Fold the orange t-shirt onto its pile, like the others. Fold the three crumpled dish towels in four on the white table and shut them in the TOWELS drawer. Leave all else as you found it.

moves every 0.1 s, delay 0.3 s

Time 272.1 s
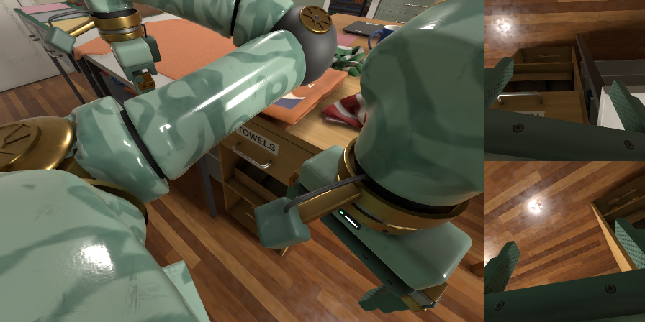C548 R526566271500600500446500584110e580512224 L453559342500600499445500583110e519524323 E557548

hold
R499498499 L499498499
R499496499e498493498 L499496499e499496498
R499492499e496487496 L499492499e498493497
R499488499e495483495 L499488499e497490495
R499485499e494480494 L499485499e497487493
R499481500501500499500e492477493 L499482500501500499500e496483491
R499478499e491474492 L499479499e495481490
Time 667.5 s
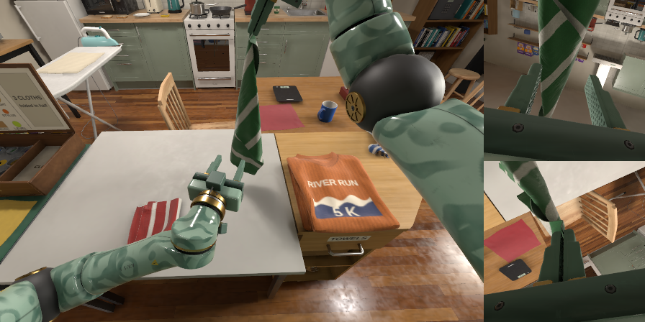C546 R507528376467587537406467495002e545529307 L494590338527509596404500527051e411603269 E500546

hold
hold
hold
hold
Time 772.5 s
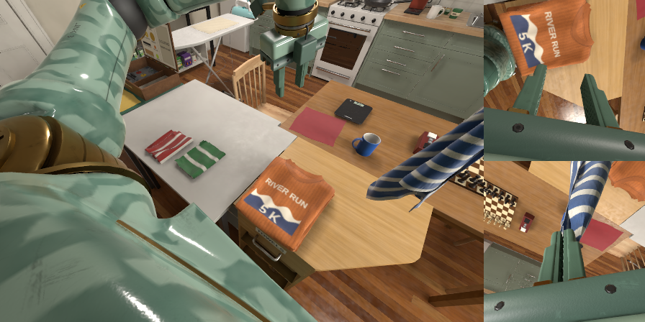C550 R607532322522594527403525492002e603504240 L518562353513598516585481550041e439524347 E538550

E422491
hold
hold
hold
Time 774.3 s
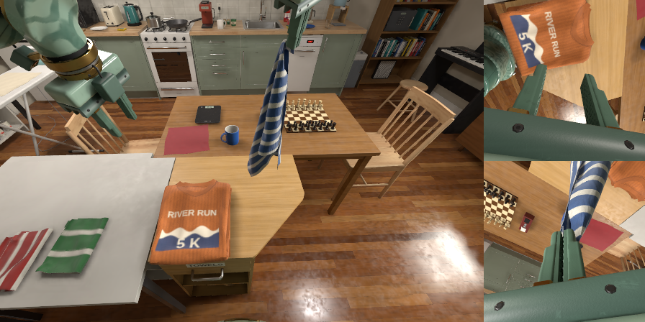C546 R529533368500594534429525434002e576506301 L439563337501598521536481591041e381525284 E500546

hold
B499502500
B496508500
B492515500
B488522500
B485528500
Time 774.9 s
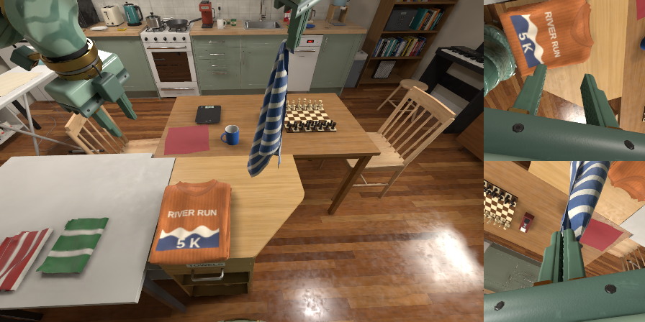C546 R528533368500594534429524434002e576506301 L439563337500598520536481591041e381525284 E500546

B483533500
B481536499
L500500500 B480539499
B480539500
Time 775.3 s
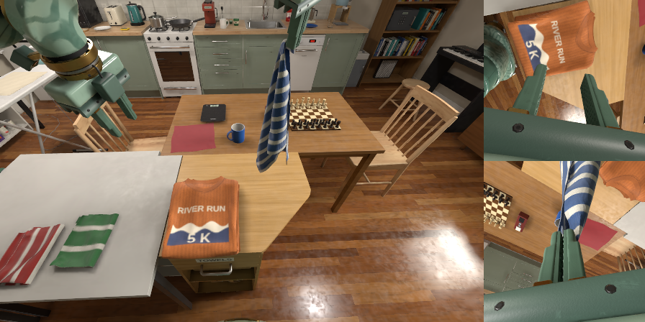C546 R529533368500594534429525434002e577506302 L439563337501598521536481591041e383525285 E500546

B480538500
B481535500
B484532500
B486527500
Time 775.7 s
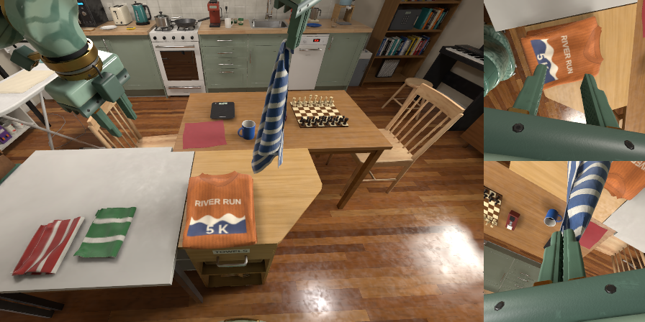C546 R529533368501594534429525434002e578506302 L439563337501598521536481591041e383525285 E500546

B489521500
B493514500
hold
B499503500
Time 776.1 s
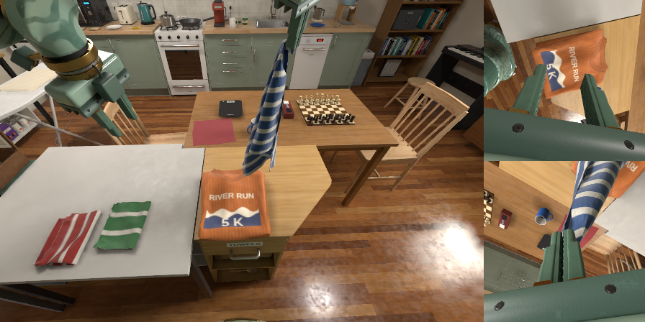C546 R529533368501594534429525434002e577506302 L439563337501598521536480591041e383525285 E500546

B500504500
B500507500
B500510500
B500514500
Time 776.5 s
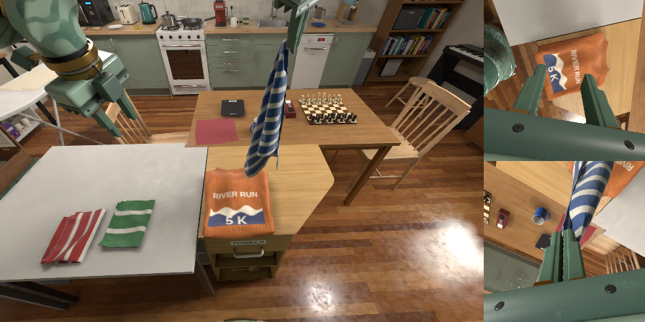C546 R529533368500594534429525434002e576506301 L439563337501598521536481591041e381525284 E500546

B500517500
B500520500
B500523500
B500527500
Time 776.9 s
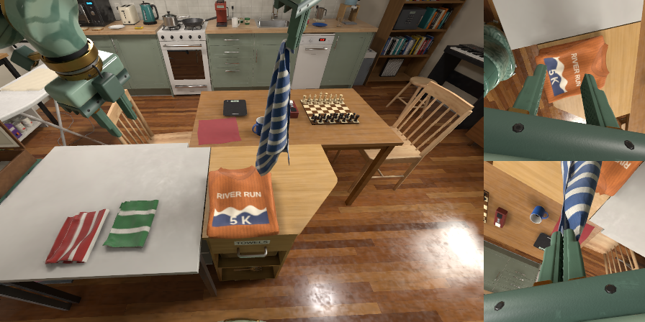C546 R529533368500594534429525434002e577506301 L439563337501598521536481591041e382525284 E500546

B500530500
B500532500
B500535500
B500538499
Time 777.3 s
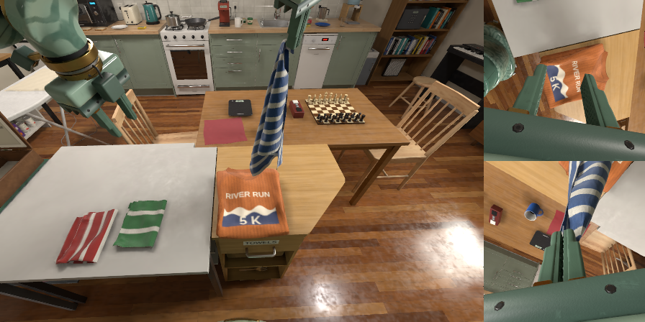C546 R528533368500594534429524434002e577506301 L439563337500598521536481591041e383525284 E500546

B500540499
B500542500
B500545500
B500547500
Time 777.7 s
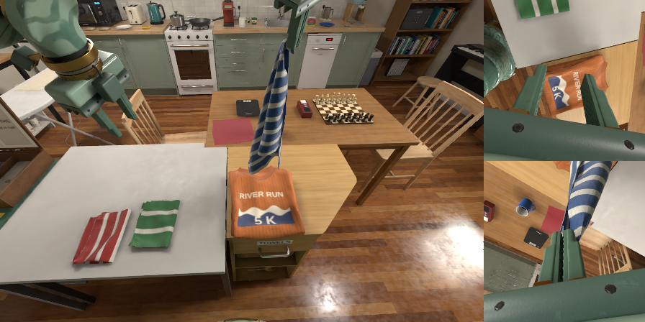C546 R529533368500594534429525434002e578506301 L439563337501598521536481591041e383525284 E500546

B500549500
B500551500
B500553500
B500554500
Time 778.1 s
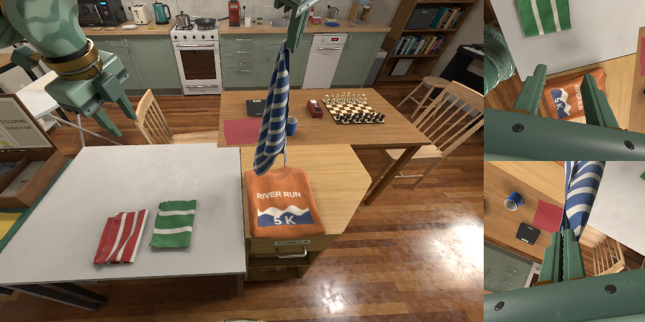C546 R529533368500594534429525434002e578506301 L439563337501598521536481591041e384525284 E500546

B500555500
B500556499
B500557499
B500558500
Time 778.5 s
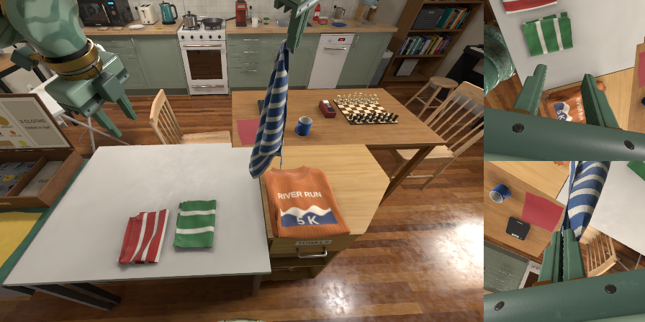C546 R529533368500594534429525434002e579506301 L439563337501598521536481591041e384525284 E500546

B500559500
B500559500
B500558500
B500559500
